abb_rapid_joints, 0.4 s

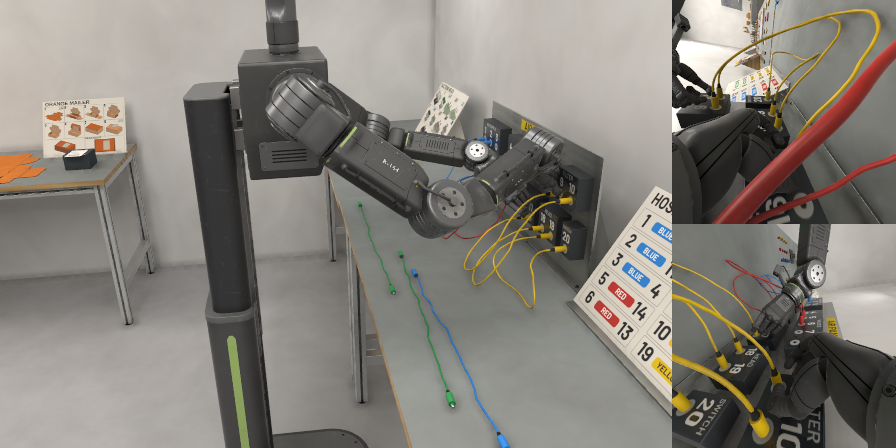R joints 47 12 -38 74 58 -57 -76, 656 -1 222, 62 9 -78, -6 100 6, 13, tips 14 21 91, 14 57 91, 6 37 62, -8 34 54, -18 32 54. L joints 44 30 -50 61 94 -41 -107, 655 153 102, 63 -7 -78, 4 100 -7, 13, tips 14 -21 91, 14 -58 92, 6 -36 62, -8 -34 54, -18 -33 52. Torso joints 881. Base. Camera 47 -1218 687, 7 92 -38, 99 -10 -5
T_ROB_R: MoveAbsJ [47.4,11.6,-37.9,73.9,57.7,-57.2,-76.2], vmax, fine, tool0;
T_ROB_R: g_MoveTo 13.1;
T_ROB_R: Set_thumb [14.1,21.3,90.9];
T_ROB_R: Set_index [14.2,57.1,91.3];
T_ROB_R: Set_middle [5.6,36.8,61.9];
T_ROB_R: Set_ring [-8.1,33.9,54.3];
T_ROB_R: Set_little [-18.4,32.3,53.6];
T_ROB_L: MoveAbsJ [44.4,29.5,-50.3,61.0,94.2,-40.5,-107.5], vmax, fine, tool0;
T_ROB_L: g_MoveTo 13.1;
T_ROB_L: Set_thumb [14.0,-21.3,90.6];
T_ROB_L: Set_index [14.3,-57.7,91.8];
T_ROB_L: Set_middle [5.6,-36.4,62.0];
T_ROB_L: Set_ring [-8.4,-34.4,53.8];
T_ROB_L: Set_little [-17.7,-32.9,52.5];
Set_torso [880.9];
Set_base [0.0,0.0,0.0];

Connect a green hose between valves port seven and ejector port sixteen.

T_ROB_R: MoveAbsJ [35.1,22.5,-36.1,104.2,44.7,-63.1,-54.5], vmax, fine, tool0;
T_ROB_R: g_MoveTo 12.9;
T_ROB_R: Set_thumb [14.8,21.0,90.9];
T_ROB_R: Set_index [14.1,57.0,91.2];
T_ROB_R: Set_middle [5.6,37.0,61.7];
T_ROB_R: Set_ring [-8.1,34.0,55.2];
T_ROB_R: Set_little [-17.3,32.4,51.3];
T_ROB_L: MoveAbsJ [36.8,49.9,-52.1,96.1,74.5,-34.1,-71.4], vmax, fine, tool0;
T_ROB_L: Set_thumb [13.9,-20.7,90.3];
T_ROB_L: Set_index [13.7,-57.7,91.6];
T_ROB_L: Set_middle [5.6,-36.4,62.1];
T_ROB_L: Set_ring [-8.4,-34.4,55.3];
T_ROB_L: Set_little [-18.1,-32.9,50.7];
